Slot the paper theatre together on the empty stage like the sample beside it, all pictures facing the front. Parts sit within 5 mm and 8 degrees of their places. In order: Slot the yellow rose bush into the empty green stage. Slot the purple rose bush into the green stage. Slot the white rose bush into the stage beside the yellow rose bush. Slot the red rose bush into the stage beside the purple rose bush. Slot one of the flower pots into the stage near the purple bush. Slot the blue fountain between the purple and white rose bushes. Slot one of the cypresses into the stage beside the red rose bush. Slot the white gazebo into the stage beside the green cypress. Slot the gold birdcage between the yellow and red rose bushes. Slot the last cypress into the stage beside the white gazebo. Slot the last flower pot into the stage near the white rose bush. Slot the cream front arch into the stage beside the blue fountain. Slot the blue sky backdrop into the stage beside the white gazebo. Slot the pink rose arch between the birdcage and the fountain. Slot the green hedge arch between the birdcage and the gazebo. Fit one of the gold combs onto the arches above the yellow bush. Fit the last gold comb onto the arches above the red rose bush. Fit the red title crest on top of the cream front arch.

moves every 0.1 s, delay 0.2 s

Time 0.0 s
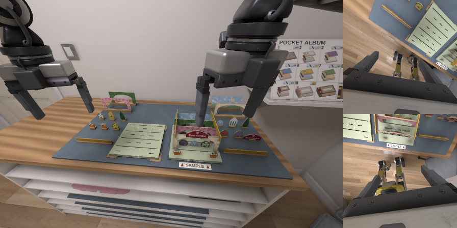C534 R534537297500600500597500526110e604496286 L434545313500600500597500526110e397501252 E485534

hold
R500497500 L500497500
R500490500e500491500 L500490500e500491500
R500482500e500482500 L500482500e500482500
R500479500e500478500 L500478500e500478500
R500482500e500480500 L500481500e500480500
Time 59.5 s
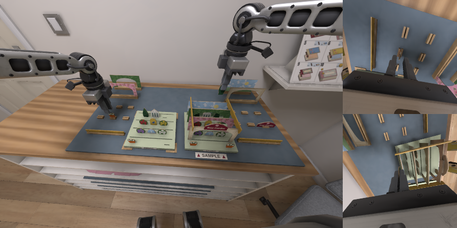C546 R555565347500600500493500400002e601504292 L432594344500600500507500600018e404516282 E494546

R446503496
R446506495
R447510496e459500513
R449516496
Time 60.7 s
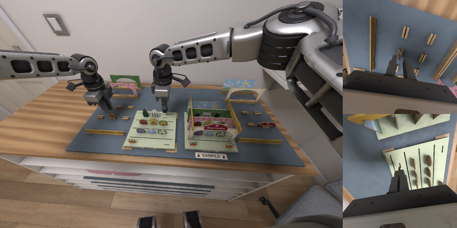C546 R498590342500600500493500400002e558514308 L433595344500600500507500600018e404516282 E494546

hold
hold
hold
hold
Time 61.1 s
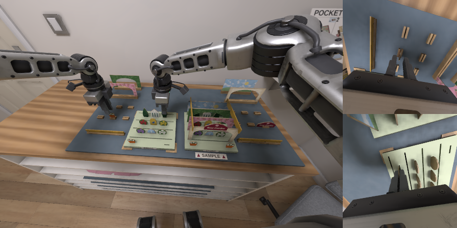C546 R498595342500600500493500400002e558517309 L433595344500600500507500600018e404516282 E494546

hold
R501500499
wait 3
R500501501 L500503501
R500502501 L500506501
R499504500 L500511501
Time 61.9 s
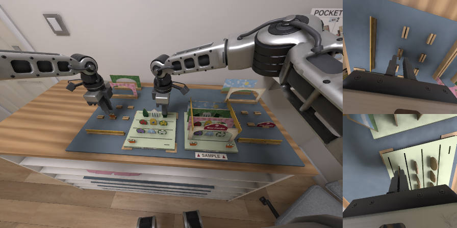C546 R498595342500600500493500400002e558517309 L433595344500600500507500600018e404516282 E494546

R499505500 L500514500
R500507500 L500512500
R501507500 L500507500500500500482
R501507500 L500503500
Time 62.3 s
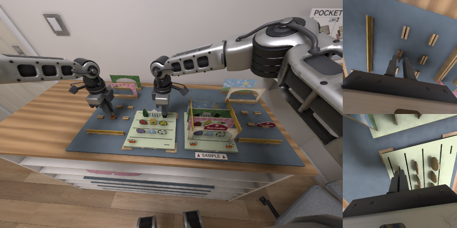C546 R498596342500600500493500400002e557518309 L433599345500600500507500600018e405518283 E494546

R500507500 L500501500
R500505500
hold
hold
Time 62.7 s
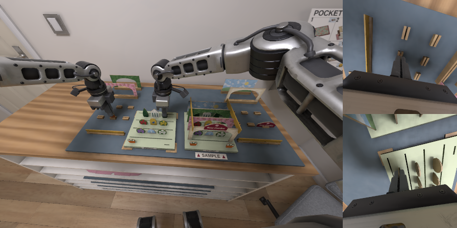C546 R498599342500600500493500400003e557520309 L433601345500600500507500600002e405519283 E494546

R500503500500500500516
hold
hold
hold
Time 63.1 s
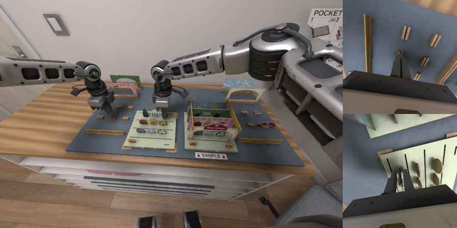C546 R498600342500600500493500400018e557520309 L432601345500600500507500600002e405519283 E494546

R500496500 L500498500
R500490500 L500492500
R501480500e502486498 L502480499
R501467501e503479496 L505467497
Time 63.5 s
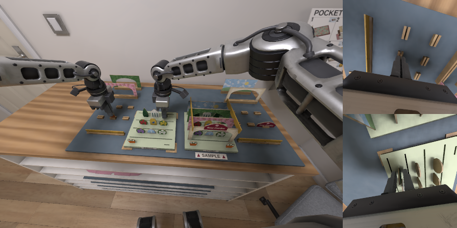C546 R498598342500600500493500400018e558519309 L432599344500600500507500600002e405518283 E494546

R510461503499500499500 L515464491
R524463507499500497500 L530470483
R537470512500500496500 L541481477e507481499
R546478514500500495500 L546490475
